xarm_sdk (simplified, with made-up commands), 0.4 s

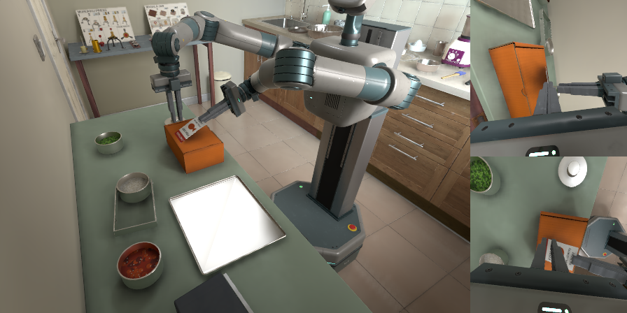R 693 -200 1005, 0 0 -100, -100 7 0, 13. L 610 -154 995, 93 -7 -37, 37 -3 93, 0. Base. Camera 990 654 1477, -44 -67 -60, -84 55 0
right.set_servo_cartesian([693.0, -200.3, 1005.3, 179.9, 0.1, -94.1])
right.set_gripper_position(85)
left.set_servo_cartesian([610.5, -154.4, 995.1, 111.7, 0.1, 85.8])
left.set_gripper_position(0)
base.move(0.0, 0.0, 0.0)

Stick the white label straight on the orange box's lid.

right.set_servo_cartesian([696.1, -161.9, 978.3, 179.9, 0.2, -94.5])
right.set_gripper_position(0)
left.set_servo_cartesian([598.5, -152.8, 964.4, 112.2, -0.2, 85.8])
